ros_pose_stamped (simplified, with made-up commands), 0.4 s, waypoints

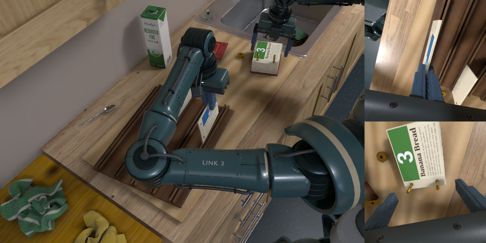R 572 -56 113, 6 10 -99, -65 -75 -12, 101. L 395 266 179, -4 -9 -100, 77 63 -9, 2. Base. Camera -187 559 878, 61 -22 -76, -43 -90 -8
right_pose: {position: {x: 0.5725, y: -0.0560, z: 0.1128}, orientation: {x: -0.937, y: 0.345, z: -0.011, w: 0.059}}
right_gripper: {position: 0.1011}
left_pose: {position: {x: 0.3950, y: 0.2656, z: 0.1794}, orientation: {x: -0.425, y: -0.904, z: 0.048, w: 0.001}}
left_gripper: {position: 0.0024}
base: {forward: 0.0000, left: 0.0000, turn_left: 0.000}

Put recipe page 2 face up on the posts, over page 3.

right_pose: {position: {x: 0.4634, y: -0.0202, z: 0.2223}, orientation: {x: -0.917, y: 0.275, z: -0.068, w: 0.282}}
left_pose: {position: {x: 0.4689, y: 0.1226, z: 0.2082}, orientation: {x: -0.312, y: -0.912, z: 0.262, w: 0.050}}
left_gripper: {position: 0.0004}
base: {forward: 0.0000, left: -0.0002, turn_left: 0.000}
